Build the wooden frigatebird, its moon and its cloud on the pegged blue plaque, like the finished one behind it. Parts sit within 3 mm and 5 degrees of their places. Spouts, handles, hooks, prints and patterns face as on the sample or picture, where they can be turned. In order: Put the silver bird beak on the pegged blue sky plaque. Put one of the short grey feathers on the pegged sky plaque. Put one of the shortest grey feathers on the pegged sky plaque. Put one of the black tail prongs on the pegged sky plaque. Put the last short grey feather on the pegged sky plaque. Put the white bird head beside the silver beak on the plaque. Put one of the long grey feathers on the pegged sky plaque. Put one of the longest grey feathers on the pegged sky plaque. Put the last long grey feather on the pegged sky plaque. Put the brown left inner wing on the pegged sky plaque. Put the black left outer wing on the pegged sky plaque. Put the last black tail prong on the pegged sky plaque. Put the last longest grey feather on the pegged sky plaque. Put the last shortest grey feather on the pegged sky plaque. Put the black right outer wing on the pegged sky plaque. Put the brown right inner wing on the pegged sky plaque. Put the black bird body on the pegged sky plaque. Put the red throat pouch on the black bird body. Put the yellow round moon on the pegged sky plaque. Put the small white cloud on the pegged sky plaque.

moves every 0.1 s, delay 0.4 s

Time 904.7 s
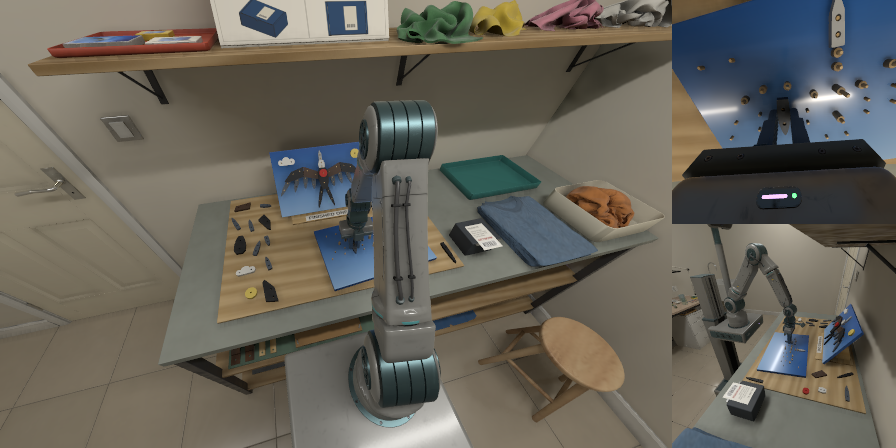C547 R520670380500600500598500519017e525539331 E486547

hold
R500501500500500500510
R500501500500500500506
hold
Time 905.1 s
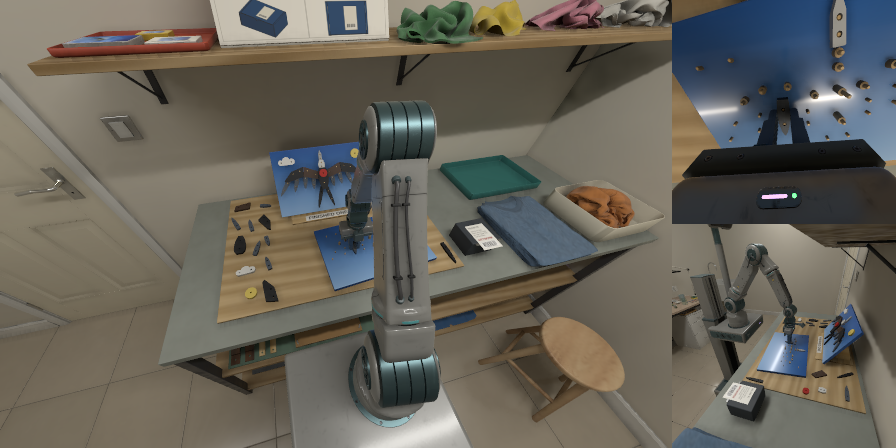C547 R520671380500600500598500519017e525539331 E486547

hold
R500499500
R500494500
R498488500501500499500
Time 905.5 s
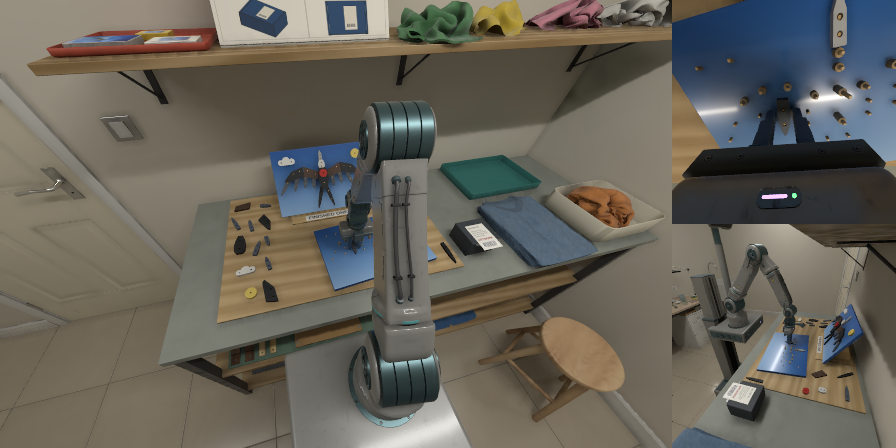C547 R520671379500600500598500519023e525539331 E486547

R487483501501499499500
R473482503500498499505
R454485506500496500500
R441489508500495500500
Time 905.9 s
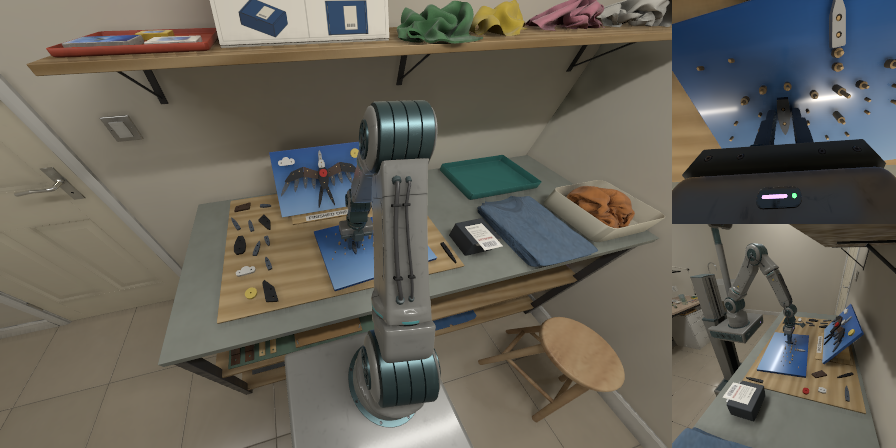C547 R520669379500600500598500519023e525539330 E486547

R432493508500494500500
R431495509499494500500
R431498509500495500500
R432500509500495501500
